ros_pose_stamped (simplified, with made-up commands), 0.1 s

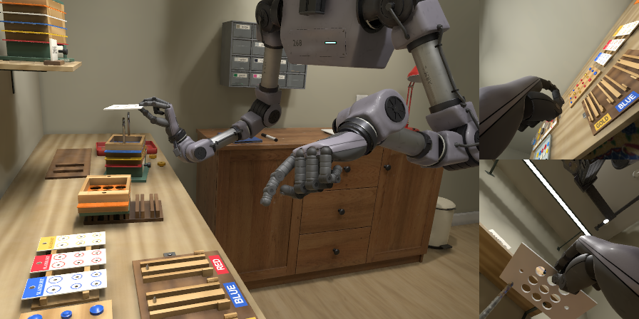R 394 -437 230, 87 -40 30, -24 19 95, 0, tips 15 41 123, 21 54 125, 5 52 125, -12 43 56, -28 40 51. L 472 388 185, 43 30 -85, -90 25 -36, 0, tips 32 -78 94, 26 -110 121, 5 -40 64, -11 -38 59, -27 -36 54. Base. Camera 864 747 396, -58 -78 -26, -81 58 5
right_pose: {position: {x: 0.3945, y: -0.4366, z: 0.2296}, orientation: {x: 0.488, y: 0.336, z: 0.409, w: 0.694}}
right_gripper: {position: 0.0000}
right_thumb: {thumb_x: 0.0154, thumb_y: 0.0414, thumb_z: 0.1231}
right_index: {index_x: 0.0210, index_y: 0.0541, index_z: 0.1251}
right_middle: {middle_x: 0.0050, middle_y: 0.0524, middle_z: 0.1247}
right_ring: {ring_x: -0.0118, ring_y: 0.0431, ring_z: 0.0558}
right_little: {little_x: -0.0277, little_y: 0.0399, little_z: 0.0511}
left_pose: {position: {x: 0.4716, y: 0.3877, z: 0.1851}, orientation: {x: -0.610, y: 0.745, z: -0.020, w: 0.269}}
left_gripper: {position: 0.0000}
left_thumb: {thumb_x: 0.0324, thumb_y: -0.0782, thumb_z: 0.0940}
left_index: {index_x: 0.0265, index_y: -0.1101, index_z: 0.1212}
left_middle: {middle_x: 0.0050, middle_y: -0.0401, middle_z: 0.0642}
left_ring: {ring_x: -0.0112, ring_y: -0.0377, ring_z: 0.0589}
left_little: {little_x: -0.0268, little_y: -0.0360, little_z: 0.0544}
base: {forward: 0.0000, left: 0.0000, turn_left: 0.000}

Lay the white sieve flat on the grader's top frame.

right_pose: {position: {x: 0.3955, y: -0.4385, z: 0.2217}, orientation: {x: 0.481, y: 0.344, z: 0.402, w: 0.699}}
right_thumb: {thumb_x: 0.0195, thumb_y: 0.0687, thumb_z: 0.1094}
right_index: {index_x: 0.0191, index_y: 0.0353, index_z: 0.1161}
right_middle: {middle_x: 0.0050, middle_y: 0.0382, middle_z: 0.1163}
right_ring: {ring_x: -0.0116, ring_y: 0.0427, ring_z: 0.0558}
right_little: {little_x: -0.0275, little_y: 0.0399, little_z: 0.0511}
left_pose: {position: {x: 0.4717, y: 0.3875, z: 0.1851}, orientation: {x: -0.610, y: 0.745, z: -0.021, w: 0.269}}
left_thumb: {thumb_x: 0.0323, thumb_y: -0.0782, thumb_z: 0.0940}
left_index: {index_x: 0.0267, index_y: -0.1096, index_z: 0.1210}
left_middle: {middle_x: 0.0050, middle_y: -0.0399, middle_z: 0.0650}
left_ring: {ring_x: -0.0108, ring_y: -0.0377, ring_z: 0.0589}
left_little: {little_x: -0.0269, little_y: -0.0360, little_z: 0.0543}
base: {forward: 0.0000, left: 0.0001, turn_left: 0.000}
